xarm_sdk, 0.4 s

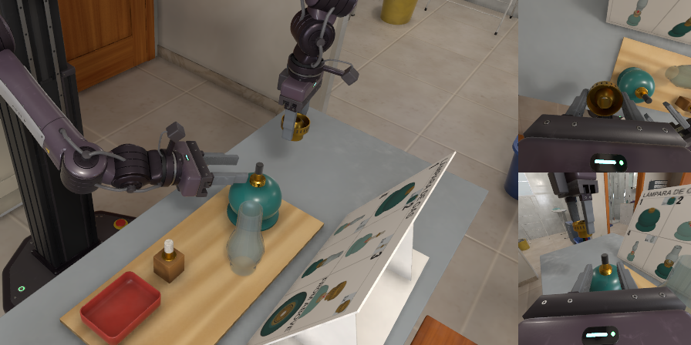R 492 51 147, 49 85 -21, 86 -50 0, 44. L 516 201 189, 0 0 -100, 22 -98 0, 58. Base. Camera 940 -553 784, -42 64 -65, 78 62 11
right.set_servo_cartesian([491.5, 51.1, 146.9, 179.5, -77.9, 60.3])
right.set_gripper_position(343)
left.set_servo_cartesian([515.7, 201.5, 189.4, -180.0, -0.1, 12.7])
left.set_gripper_position(450)
base.move(0.0, 0.0, 0.0)

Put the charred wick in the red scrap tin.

right.set_servo_cartesian([515.2, 89.1, 138.5, 179.7, -78.1, 60.7])
right.set_gripper_position(228)
left.set_servo_cartesian([516.0, 201.8, 189.3, -179.9, -0.1, 12.7])
left.set_gripper_position(351)
